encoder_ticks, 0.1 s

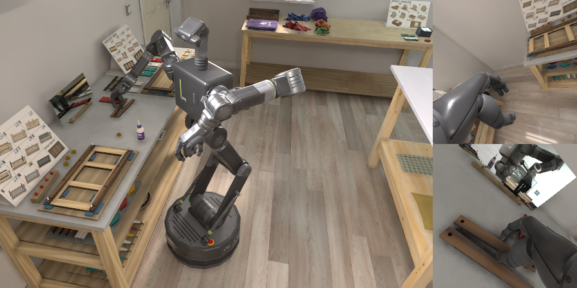R joints 68 114 -112 109 29 -31 89, 195 -639 18, 0 0 -100, 65 -76 0, 21, tips 15 28 125, 24 63 125, 7 63 126, -10 40 66, -22 39 59. L joints 27 128 -18 118 -49 49 172, 331 394 362, 0 0 -100, -95 30 0, 46, tips 15 -16 124, 24 -77 125, 6 -77 125, -10 -40 66, -22 -39 60. Torso joints 383. Base. Camera 822 1151 1119, -50 -61 -62, -78 62 1
2820,3344,773,3283,2383,1698,3058,21,15,28,125,24,63,125,7,63,126,-10,40,66,-22,39,59,2354,3504,1839,3390,1487,2606,4007,46,15,-16,124,24,-77,125,6,-77,125,-10,-40,66,-22,-39,60,383,0,0,2048

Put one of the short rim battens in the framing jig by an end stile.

2820,3344,772,3283,2382,1699,3058,3,16,46,120,23,58,124,6,55,122,-10,40,63,-21,40,57,2354,3504,1838,3390,1487,2606,4007,46,15,-16,124,24,-76,125,6,-77,125,-10,-40,66,-21,-39,59,383,0,0,2048
